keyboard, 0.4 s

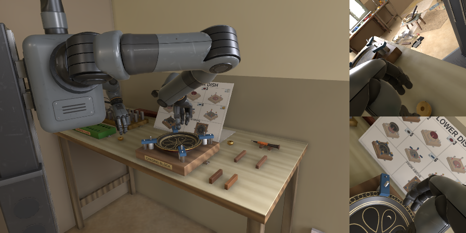R 16 334 970, 0 100 0, 39 0 92, 47, tips 17 15 123, 26 78 124, 6 79 125, -13 40 67. L -302 409 1132, 1 100 0, -52 1 85, 47, tips 17 -15 124, 26 -79 125, 6 -78 125, -13 -41 66. Base. Camera 469, -1 29 96, 100 4 0

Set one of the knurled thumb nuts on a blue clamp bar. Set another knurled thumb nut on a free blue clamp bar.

R> d95 f10 w21 e18 l1 L> a2 f1 w1
